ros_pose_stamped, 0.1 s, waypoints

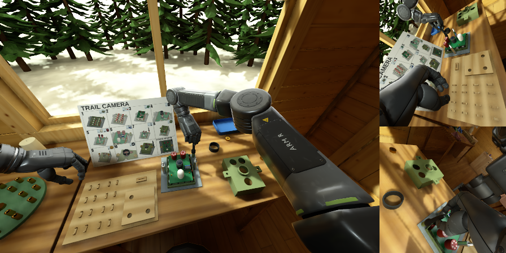R 503 -129 116, 0 0 -100, -93 -37 0, 0, tips 16 36 124, 16 59 125, 7 45 65, -10 42 58, -21 41 53. L 379 290 172, 0 0 -100, -51 86 0, 13, tips 15 -33 125, 24 -61 126, 7 -61 126, -10 -41 66, -22 -39 59. Base. Camera 96 -17 567, 74 -17 -65, -22 -98 1
right_pose: {position: {x: 0.5029, y: -0.1289, z: 0.1158}, orientation: {x: 0.827, y: -0.563, z: -0.001, w: 0.001}}
right_gripper: {position: 0.0001}
right_thumb: {thumb_x: 0.0156, thumb_y: 0.0365, thumb_z: 0.1242}
right_index: {index_x: 0.0160, index_y: 0.0586, index_z: 0.1250}
right_middle: {middle_x: 0.0067, middle_y: 0.0447, middle_z: 0.0654}
right_ring: {ring_x: -0.0096, ring_y: 0.0421, ring_z: 0.0584}
right_little: {little_x: -0.0213, little_y: 0.0406, little_z: 0.0529}
left_pose: {position: {x: 0.3793, y: 0.2897, z: 0.1716}, orientation: {x: -0.263, y: 0.965, z: 0.003, w: 0.000}}
left_gripper: {position: 0.0129}
left_thumb: {thumb_x: 0.0150, thumb_y: -0.0329, thumb_z: 0.1247}
left_index: {index_x: 0.0242, index_y: -0.0608, index_z: 0.1257}
left_middle: {middle_x: 0.0066, middle_y: -0.0607, middle_z: 0.1257}
left_ring: {ring_x: -0.0100, ring_y: -0.0405, ring_z: 0.0661}
left_little: {little_x: -0.0217, little_y: -0.0394, little_z: 0.0592}
base: {forward: 0.0000, left: 0.0000, turn_left: 0.000}

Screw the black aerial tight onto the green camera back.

right_pose: {position: {x: 0.5030, y: -0.1287, z: 0.1151}, orientation: {x: 0.827, y: -0.563, z: -0.001, w: 0.000}}
right_gripper: {position: 0.0000}
right_thumb: {thumb_x: 0.0157, thumb_y: 0.0426, thumb_z: 0.1223}
right_index: {index_x: 0.0170, index_y: 0.0520, index_z: 0.1229}
right_middle: {middle_x: 0.0066, middle_y: 0.0447, middle_z: 0.0651}
right_ring: {ring_x: -0.0097, ring_y: 0.0421, ring_z: 0.0581}
right_little: {little_x: -0.0213, little_y: 0.0416, little_z: 0.0522}
left_pose: {position: {x: 0.3791, y: 0.2894, z: 0.1719}, orientation: {x: -0.257, y: 0.966, z: 0.001, w: -0.001}}
left_gripper: {position: 0.0122}
left_thumb: {thumb_x: 0.0151, thumb_y: -0.0330, thumb_z: 0.1247}
left_ring: {ring_x: -0.0101, ring_y: -0.0406, ring_z: 0.0656}
left_little: {little_x: -0.0215, little_y: -0.0394, little_z: 0.0592}
base: {forward: -0.0004, left: 0.0003, turn_left: 0.000}
